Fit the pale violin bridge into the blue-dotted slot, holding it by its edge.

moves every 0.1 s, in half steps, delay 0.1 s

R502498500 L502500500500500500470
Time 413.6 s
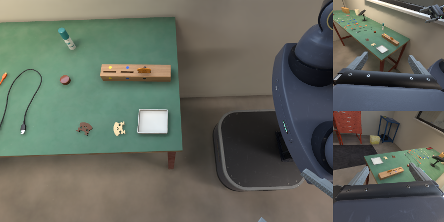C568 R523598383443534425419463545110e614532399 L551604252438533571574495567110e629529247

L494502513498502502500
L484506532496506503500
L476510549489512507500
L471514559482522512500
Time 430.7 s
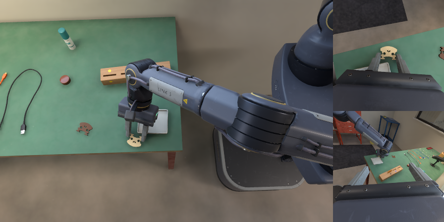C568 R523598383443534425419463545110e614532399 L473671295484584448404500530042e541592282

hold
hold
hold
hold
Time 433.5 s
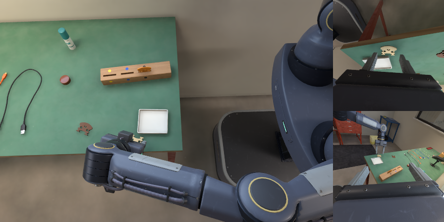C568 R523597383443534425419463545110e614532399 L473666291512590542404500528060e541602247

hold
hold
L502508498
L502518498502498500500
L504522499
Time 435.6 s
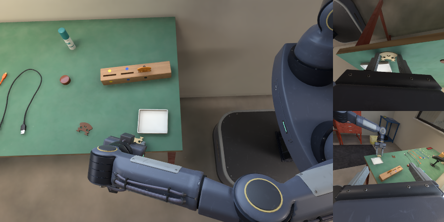C568 R523597383443534425419463545110e614532399 L473672292512590543404500527047e540605247

hold
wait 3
L501486504500496500500e500500496
L501472508500492498500
L500462514501480492500
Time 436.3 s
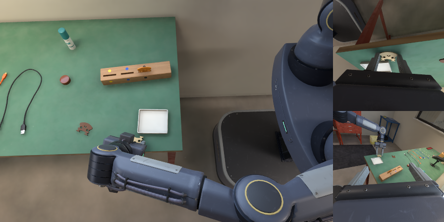C568 R522597383443534425419463545110e614532399 L473670292512589543403500525047e540605246

L500464520504468486500
L499468524504458482500
L499474526507452479500
L499478528507450475500
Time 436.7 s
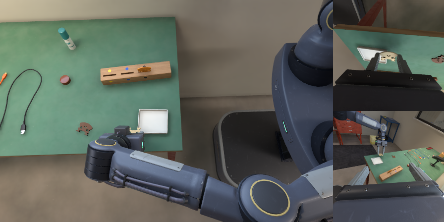C568 R523597383443534425419463545110e614532399 L472663297510587548401511499047e541601246

L497480526507450475500
L497480528507450473500
L497482528507450473500
L496484530508450471500
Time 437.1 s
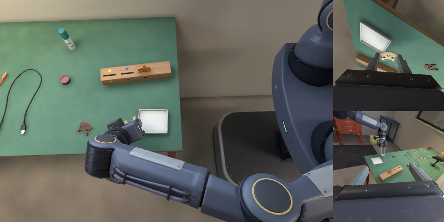C568 R523597383443534425419463545110e614532399 L471659303507583555412532464047e541600246

L498484532510450469500
L498484534510452469500
L496486534510454469500
L496486534510454469500
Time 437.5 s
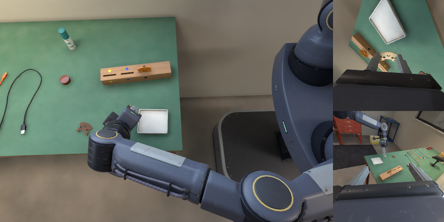C568 R523597383443534425419463545110e614532399 L470656310504578563441552439047e541599247

L496488534510456467500
L496486536510456465500
L495488538511456463500
L498490536513456463500e497510506
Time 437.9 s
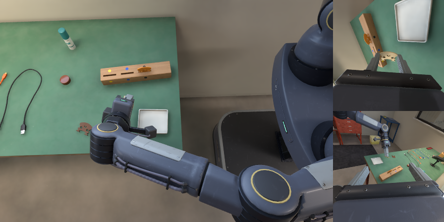C568 R523597383443534425419463545110e614532399 L468654318501572569479568430047e540598250

L496490536513456463500
L496490536513458463500
L496490536513460461500
L498492536513460459500
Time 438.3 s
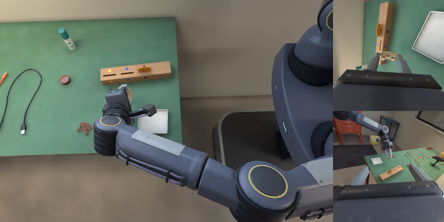C568 R523597383443534425419463545110e614532399 L467652326497566575522574436047e540599251

L496494534513462459500
L496494534515464460500
L496494532515464460500
L496496532515464458500
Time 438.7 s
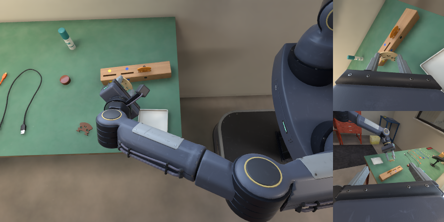C568 R523597383443534425419463545110e614532399 L466651334495559581560566455047e539601255

L498496532515464458500
L498498530516466456500
L497498528516468456500
L497500526518468456500
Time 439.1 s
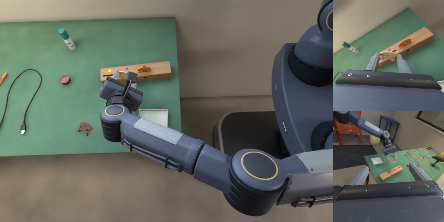C568 R523597383443534425419463545110e614532399 L465651341492552585588544481047e539602257

L497500526518470456500
L499502524515474458500
L499504524515478464500
L498506520511482473500
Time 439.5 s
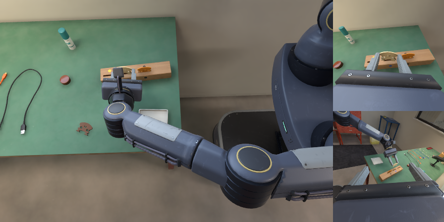C568 R523598383443534425419463545110e614532399 L464651347489545589599514505047e538605260

L498510518509486479500
L501516512
L501520504500498496500
L502516500
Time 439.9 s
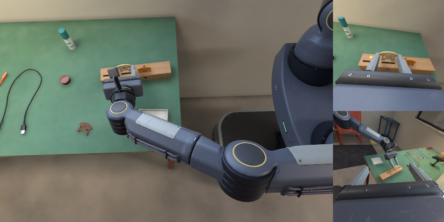C568 R523598383443534425419463545110e614532399 L463655350487542590599501513047e538608263

L502508498
L502504498
hold
hold
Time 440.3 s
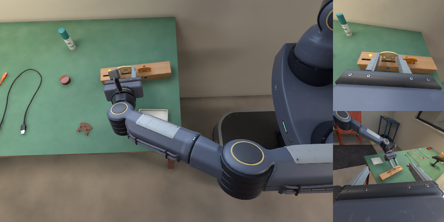C568 R523597383443534425419463545110e614532399 L463657350488542590599501513047e538610264

hold
hold
hold
L504496497
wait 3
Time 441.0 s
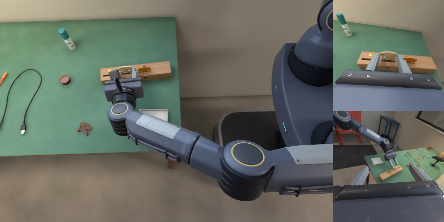C568 R523598383443534425419463545110e614532399 L463657350488542590599501513047e538610263

hold
L502500500502500500500
L504504500
L504504500
L504504500
hold
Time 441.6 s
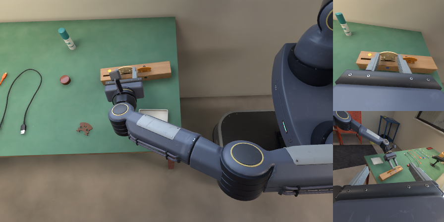C568 R523598383443534425419463545110e614532399 L463658351488541590599501513047e538611263

L502502498
L502504498
L502504498
L502504498
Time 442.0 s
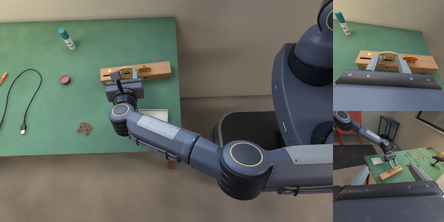C568 R523598383443534425419463545110e614532399 L464659351488541590599501513047e538611264

L502506498
L502506498
L502506498
L502504498
